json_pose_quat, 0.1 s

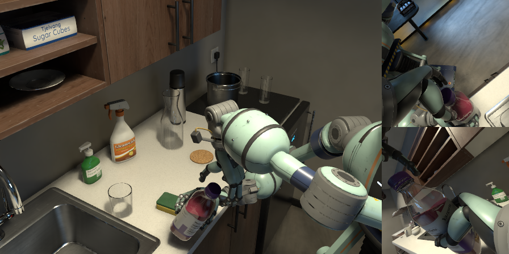R 558 -185 138, 70 67 -26, 70 -55 46, 65, tips 14 6 124, 20 85 125, 3 86 125, -13 87 122. L 507 -140 264, 31 -35 -88, 55 -69 47, 68, tips 15 -5 124, 24 -87 125, 7 -89 125, -10 -41 66. Camera 741 582 899, -20 -84 -51, -97 23 0
{"right": {"position": [0.558, -0.185, 0.138], "rotation": [0.081, -0.642, -0.466, -0.604], "gripper": 0.065, "thumb": [0.014, 0.006, 0.124], "index": [0.020, 0.085, 0.125], "middle": [0.003, 0.086, 0.125], "ring": [-0.013, 0.087, 0.122]}, "left": {"position": [0.507, -0.140, 0.264], "rotation": [0.226, 0.914, 0.324, 0.091], "gripper": 0.068, "thumb": [0.015, -0.005, 0.124], "index": [0.024, -0.087, 0.125], "middle": [0.007, -0.089, 0.125], "ring": [-0.010, -0.041, 0.066]}}

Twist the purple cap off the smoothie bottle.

{"right": {"position": [0.557, -0.185, 0.139], "rotation": [0.081, -0.642, -0.467, -0.603], "gripper": 0.050, "thumb": [0.019, 0.055, 0.112], "index": [0.020, 0.056, 0.120], "middle": [0.004, 0.071, 0.122], "ring": [-0.012, 0.080, 0.122]}, "left": {"position": [0.506, -0.140, 0.264], "gripper": 0.060, "thumb": [0.015, -0.010, 0.124], "index": [0.024, -0.082, 0.125], "middle": [0.007, -0.084, 0.125]}}
